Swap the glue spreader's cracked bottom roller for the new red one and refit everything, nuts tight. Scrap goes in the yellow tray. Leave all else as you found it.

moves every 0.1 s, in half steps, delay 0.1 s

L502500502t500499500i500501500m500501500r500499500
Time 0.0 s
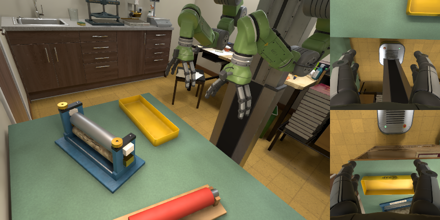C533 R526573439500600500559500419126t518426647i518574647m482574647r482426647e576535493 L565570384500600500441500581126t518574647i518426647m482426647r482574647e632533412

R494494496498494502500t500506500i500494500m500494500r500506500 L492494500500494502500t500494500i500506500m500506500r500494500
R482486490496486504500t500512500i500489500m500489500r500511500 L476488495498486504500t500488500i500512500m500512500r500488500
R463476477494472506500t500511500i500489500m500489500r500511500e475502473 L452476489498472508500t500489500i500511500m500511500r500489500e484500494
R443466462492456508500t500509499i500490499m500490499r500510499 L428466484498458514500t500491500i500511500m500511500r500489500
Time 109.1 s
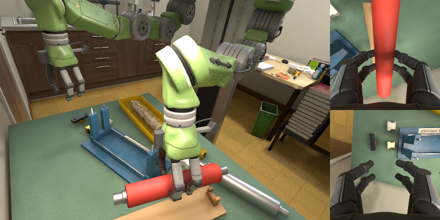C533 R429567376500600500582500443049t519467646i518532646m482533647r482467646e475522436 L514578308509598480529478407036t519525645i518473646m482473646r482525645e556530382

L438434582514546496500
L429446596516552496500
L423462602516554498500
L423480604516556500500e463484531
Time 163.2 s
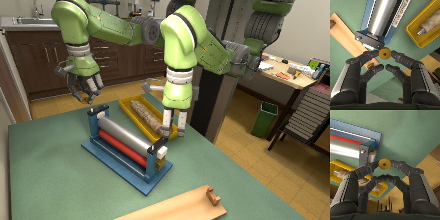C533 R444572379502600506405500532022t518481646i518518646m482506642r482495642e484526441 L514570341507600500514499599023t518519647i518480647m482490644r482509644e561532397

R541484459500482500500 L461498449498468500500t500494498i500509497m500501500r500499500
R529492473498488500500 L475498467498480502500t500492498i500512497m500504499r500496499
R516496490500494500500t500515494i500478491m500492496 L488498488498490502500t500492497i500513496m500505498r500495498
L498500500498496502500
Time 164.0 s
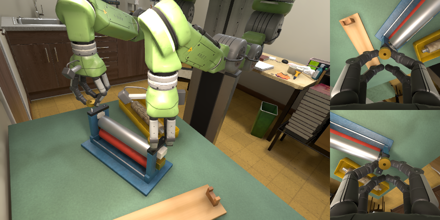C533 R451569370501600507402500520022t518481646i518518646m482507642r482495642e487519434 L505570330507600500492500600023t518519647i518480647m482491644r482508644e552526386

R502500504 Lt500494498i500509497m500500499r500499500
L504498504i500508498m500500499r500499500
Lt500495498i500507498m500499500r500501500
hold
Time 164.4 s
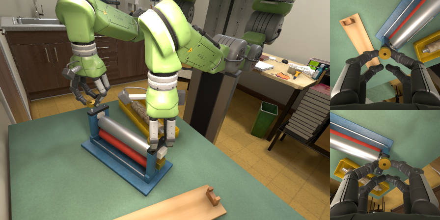C533 R451569370501600507402500520022t518481646i518518646m482507642r482495642e487520434 L505570330507600500492500600023t519519647i518480647m482490644r482509644e552526386

L504498506i500508498m500500501r500501500
R502498506 Lt500493498i500510497m500502500r500498499
Li500512497m500504499r500496499
Li500511497m500503499r500497499
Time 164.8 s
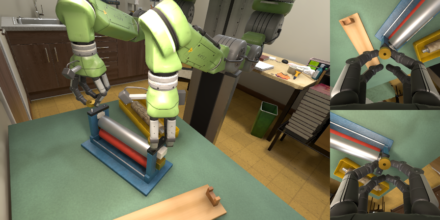C533 R451569371501600507402500520022t518481646i518518646m482507642r482495642e487520434 L505570331507600500492500600023t519519647i518480647m482490644r482510644e552526386

Li500510497m500501500r500499500
Lt499495498i500507498m500498501r500502501
R502502504 L504502504t499496498i500505498m500495501r500504501
R502510504 L504510504t500497499r500505502
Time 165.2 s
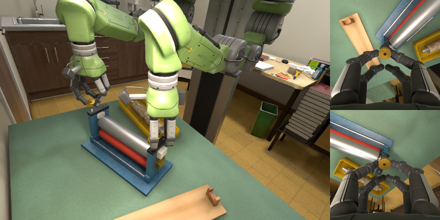C533 R451569371501600507402500520022t518481646i518518646m482507642r482495642e487520434 L505570331507600500492500600023t518519647i518480647m482491644r482509644e552526386

R502518504 L504516504i501504498m500496501
R502518504 L504518504t500494498i501509497m500502499r500498499
R502514504 L502514502t500490497i501513496m500508498r500492497
Lt500489496i501514495m500508497r500492496
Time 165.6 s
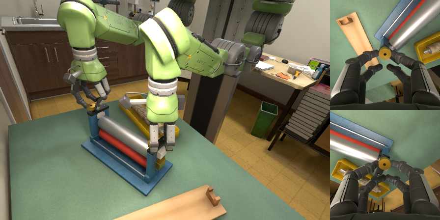C533 R451573371501600507402500520022t518481646i518518646m482507642r482495642e487522434 L506574331507600501492500600023t518519647i518480647m482488645r482511645e552529386

Lm500506498
Lt500491497i501512496m500501499r500499499
Lt500492498i501510497m500499500r500501501
R502498504500506500500t500520491i500472487m500485492r500515492 L502498504500506500500t500489496i501514495m500503498r500497499
R504498504500516500500t500521491i500470486m500484491r500516491 L502498502500518500500t500487495i501518494m500507497r500493497
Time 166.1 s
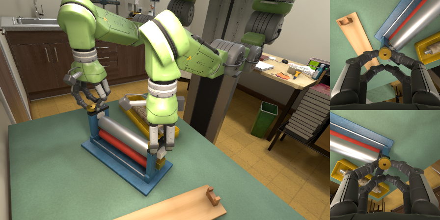C533 R451574371501600507402500520022t518481646i518518646m482507642r482495642e487523434 L505574331507600500492500600023t518519647i518480647m482492643r482507643e552530386

R508498502500544500500t500523490i500468485m500481490r500518490 L502500498500546500500i501518494
R512498498500584500500m500482490 L500498492500584500500i501518494m500506498
R514498496500610500500 L498498488500610500500t500488496m500505498r500495498
R512498492500620500500t500522491i500469485m500483491r500517491 L494498490500620500500e500476502
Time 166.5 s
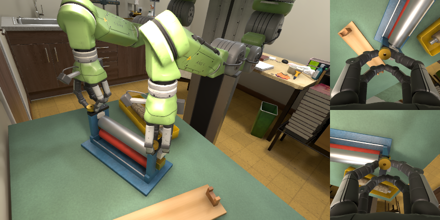C533 R452574370504600506414500552021t518481646i518518646m482506642r482496641e487525434 L505574329506600498526500596022t518518646i518480647m482493643r482506643e552528386

R510498490500620500500 L490498492500620500500t500489496i501517494m500504498r500496498
R506498490500620500500t501521491i499471486m500484492r500515492 L488500496498620500500i501516494
R502498490500620500500t501520491i499472487m500485492e494514494 L488500498498620500500t500491496i501515495m500502499r500498499e498500498
R500498490500620500500t501519492i499473488m500486493r500513493e496500498 L486498502500620500500t500491497i501514496m500502500e496508496
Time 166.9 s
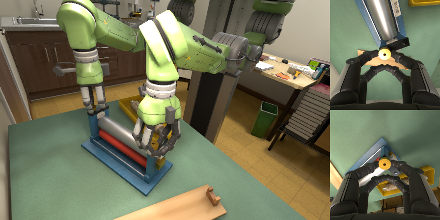C533 R454574367507600501485500599021t518481646i518518646m482506642r482496642e486531432 L503574326503600494591500542022t518518646i518480647m482493643r482506643e553525387

R496498492500620500500i499474488m500487493 L486498506500620500500t500492497i501514495
R492498492500620500500i499474489m500487494r500512494e496506496 L486498510500620500500t500491497i501516495m500503499r500497499e498502496
R490498496500622500500i499475489e496500498 L488498514500620500500i501515495e498500496
R488498498500622502500e498496500 L490498516500620500500e498500496
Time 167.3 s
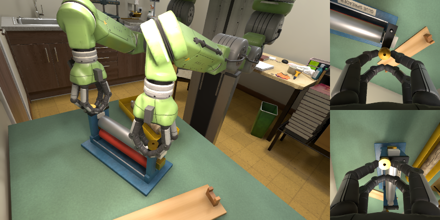C533 R453574363506600495566500575021t519481646i518518646m482506642r482496642e486533432 L499574326497600494590500456022t518518646i518480647m482493643r482506643e553526387

R486498502500620500500t500518493i499475489m500488494r500511494e500496496 L494498518500620500500e498498496
R486498506500620500500e496498498 L497498520500620500500t500491497i501514495m500502499r500498499e498496496
R486498508500620500500t500517493i499476490m500489495r500511495e498498498 L501498522500620500500e498498496
R488498512500620500500i499476490r500510495e498498498 L503498522500620500500t500492497i501513496m500501500r500499500e498498496
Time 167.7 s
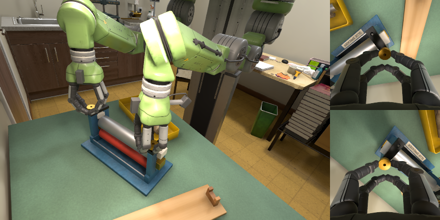C533 R450574362500600493600500496021t518481646i518518646m482507642r482496642e486533432 L497574329493600499523500403022t518518647i518480647m482493643r482506643e553525387

R490498514500620500500i499477490m500490495e498498500 L507498520500620500500i501512496e496498496
R492498518502622500500 L511498520500620500500i501512496e498494496
R493498520502620500500e496496494 L516498516500620500500i501512496e498492496
R497498520500620500500t501515494i499477491m500491496r500509496e498494494 L518498514500620500500e498494496
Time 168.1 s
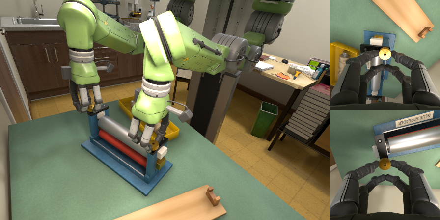C533 R447574364495600495561500420022t518482646i518519647m482507642r482495642e486533432 L497574333494600504440500420023t518519647i518480647m482493644r482507644e553525387

R501498522500620500500i499477491e498494496 L520498511500620500500e498496496
R503498522500620500500i499477491e498496498 L520498509500620500500e496498496
R507498520500620500500t500514495i499477491r500508496 L520498505500622500500e496496496
R512498518502620500500 L520498501500622500500
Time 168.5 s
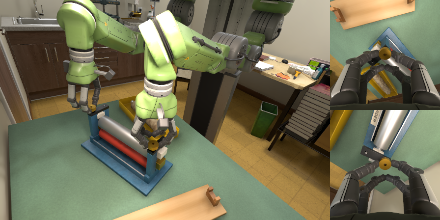C533 R446574367493600501477499403022t519482646i518519647m482507643r482495642e486533432 L501574335500600507400500495023t518519647i518480647m482493644r482507644e553525387

R514498516502620500500t500513495i499478491m500492496r500507496 L518498496500620500500
R516498514500620500500i499479492m500493497r500507497 L516498492500620500500
R514498512500592500500t500513495i499480492m500494497r500506497 L512498494500594500500
R508498508500546500500t500512495i499481492 L508498498500546500500
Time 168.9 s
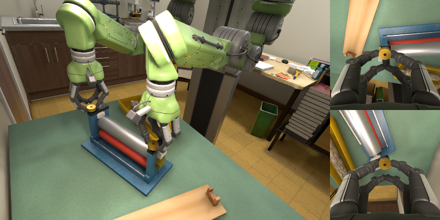C533 R448574370497600506410500456022t518482646i518519647m482507643r482495642e486535431 L504574333505600505433500574023t518519647i518480647m482493644r482507644e553520388

L504498502500512500500
Ri499481493r500505498
Rt500514495i499480493m500493497r500507497
R502496506500498500500t500507498i500490497m500496499r500504499 L504498504500498500500t500495498i500507498
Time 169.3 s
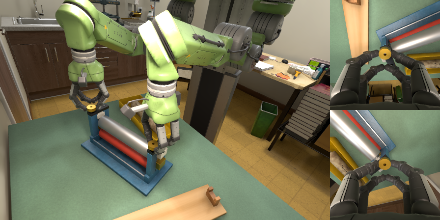C533 R449574370498600507403500475022t518481646i518519647m482507643r482495642e486535431 L505574333506600504450500586023t518519647i518480647m482493644r482507644e553518388

R502494506500494500500t500499500i500499500m500500501r500501500 L504498504500494500500t500501500i500501500m500501500r500499500e496508496
R500494506500468500500i500501500m500501500r500499500 L500496506500468500500i500499500m500499500r500501500e496528494
R494496502500428500500t500499499i500501499m500501499r500498499 L496496512500428500500t500501500i500498500m500498500r500502500
R492496498500400500500t500498499i500501499m500502499r500498499 L492498514500398500500t500502500i500498500m500497500r500503500
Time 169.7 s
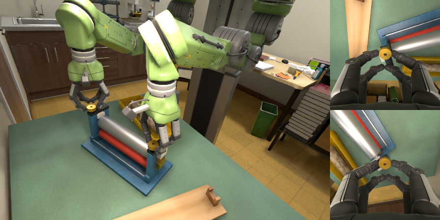C533 R449574371498600507406500466025t518479647i518521647m482508644r482494643e486535431 L505574333506600504441500581025t518521647i518480647m482492644r482507644e553520387

R492496494500388500500t500497500i500502500m500503500r500497500 L490498512500388500500t500502500i500497500m500496500r500504500
R494498490500386500500t500495501i500505500m500511502r500487503 L488500508500388500500t500505500i500495500m500488502r500513502
R496498488500388500500t500498501i500505500m500512503r500486504 L488498504500388500500t500503500i500497500m500487502r500513502
R500498488498388500500t500499500i500502500m500511503r500487503 L488498502500388500500m500489502r500511502
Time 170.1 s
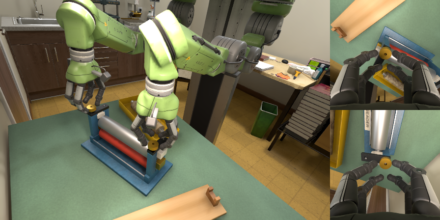C533 R446573368493600503467500406033t518475647i518525647m482515644r482486644e486533432 L501574335500600507400500506034t518525647i518475647m482484645r482516645e552527386

R502498488500388500500m500507502e500476504 L488498500500388500500r500506501
R504498488500388500500i500499500m500504501r500496501e502468506 L488498496500388500500m500497501r500504501
R510498490500388500500 L490498494500388500500
R512500492500388500500r500498500 L494500492500386500500
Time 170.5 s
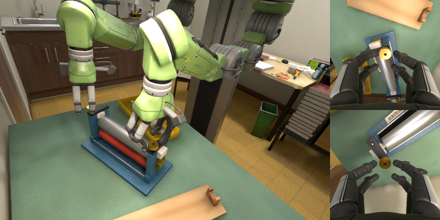C533 R446573365494600497547500412035t518475646i518526647m482524646r482477646e487529433 L498574333495600505428500431035t518525647i518475647m482476646r482524646e551533385

R514494492498388500500m500501500 L496496488498386500500m500499500
R516498496500388500500r500499500 L498498488500388500500
R516500500500388500500 L502498488500388500500
R518498502500388500500e498488498 L506496488500388500500e500502496
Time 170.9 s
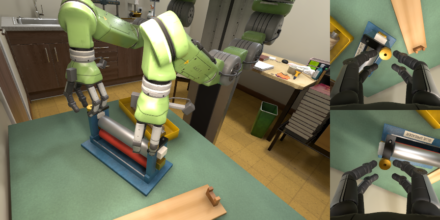C533 R449573363497600494594500465035t518475646i518526647m482524646r482475646e487526434 L497574331493600501492500400035t518525647i518475647m482475647r482525647e551537384

R518496504500388500500e496498496 L510498488500388500500e500498498
R518498508500386500500e498498498 L512498490500388500500e498500498
R516498510500388500500 L514498492500388500500
R514498514500388500500e496496498 L516498496500386500500e498498498
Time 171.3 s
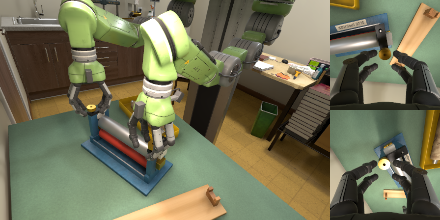C533 R453573363504600494584500554035t518475646i518526647m482525646r482475647e487525434 L498574327495600495575500434035t518525647i518475647m482475647r482525647e550538384

R512496516500386500500 L518498498500386500500
R510500518500386500500e496504496 L518498502500388500500e498496498
R506498518500388500500 L518496504500388500500
R501500520500388500500e496500496 L520498509500388500500e500496498
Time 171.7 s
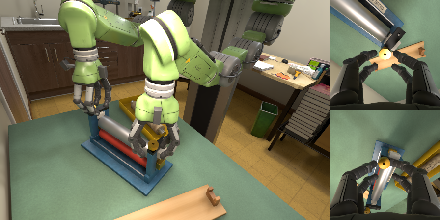C533 R455573366507600499517500599035t518475646i518526647m482525646r482475647e487524434 L502574326500600493599500510035t518525647i518475647m482475647r482525647e550538384

R499496520500386500500e496498496 L518498510500388500500
R497500520500388500500e496500496 L516500514500388500500e498498498
R494498516500386500500e496496496 L514498516500386500500e498494496
R490498514500386500500 L512496518500388500500
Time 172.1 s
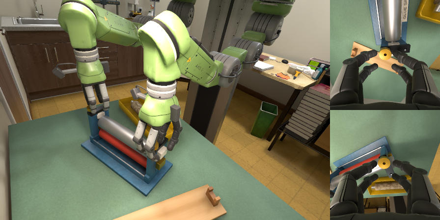C533 R454573369506600504448500585035t518475646i518526647m482525646r482475647e487524434 L504574327505600495567500574035t518525647i518475647m482475647r482525647e550539384

R488500512500386500500 L509498522500388500500
R492498510500412500500e498492496 L506496518500412500500
R498496506500456500500 L504496510500456500500
hold
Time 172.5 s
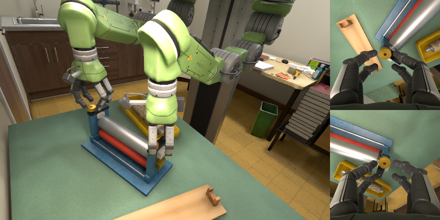C533 R451573371501600507402500521035t518475646i518526647m482525646r482475647e487521434 L505574330507600500494500600035t518525647i518475647m482475647r482525647e551536385

hold
R502500504 L504498504500500500500
hold
hold
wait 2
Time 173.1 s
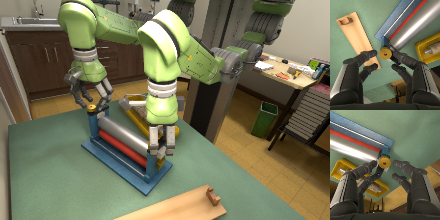C533 R451573371501600507402500520035t518475646i518526647m482525646r482475647e487522434 L505574330507600500492500600035t518525647i518475647m482475647r482525647e551536385

L504496506
hold
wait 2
R502498504500502500500t500502500i500497500m500498500r500503500 L504498504500502500500t500496500i500504500m500503500r500497500
R504498504500504500500t500504500i500495500m500495500r500505500 L504498504500506500500t500494500i500506500m500505500r500495500
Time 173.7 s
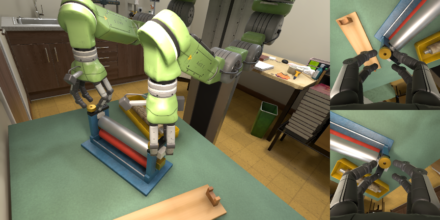C533 R451573371501600507402500520035t518475646i518526647m482525646r482475647e487522434 L506574331507600500492500600035t518525647i518475647m482475647r482525647e551536385

R504498502500510500500t500504500i500495500r500505500 L504496502500510500500t500494500i500506500m500505500r500495500
R506498502500522500500t500504500i500495500m500495500r500505500 L504496502500522500500t500494500i500506500m500505500r500495500
R508498500500556500500t500504500i500495500m500495500r500505500 L502498496500556500500t500499500i500501500m500505500r500495500
R514500498500592500500t500501500i500498499m500499500r500501500 L500498492500590500500t500492497i500512496m500509497r500491497
